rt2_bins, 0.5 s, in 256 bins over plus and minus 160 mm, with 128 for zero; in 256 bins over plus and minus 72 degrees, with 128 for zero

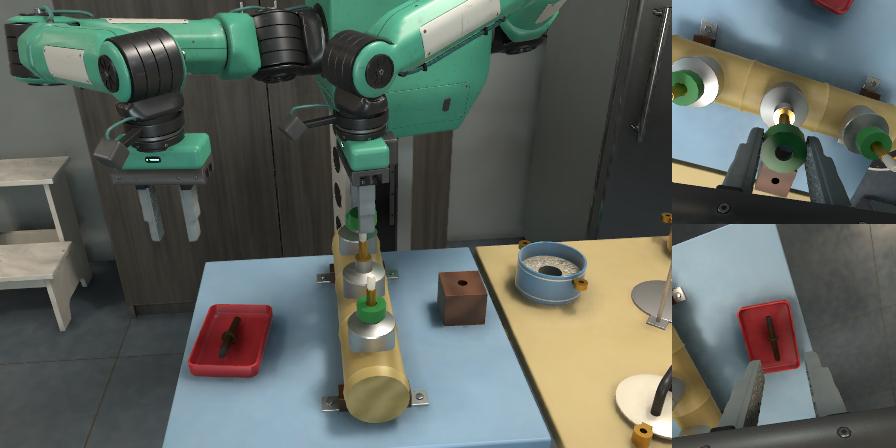R 540 -475 228, 0 1 -100, -34 -94 -1, 36. L 537 -228 201, 0 0 -100, -100 9 0, 36. Camera 1273 -452 627, -84 21 -49, 27 96 -4

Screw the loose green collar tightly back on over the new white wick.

0 128 129 129 128 128 128 171 128 129 116 128 128 128 195
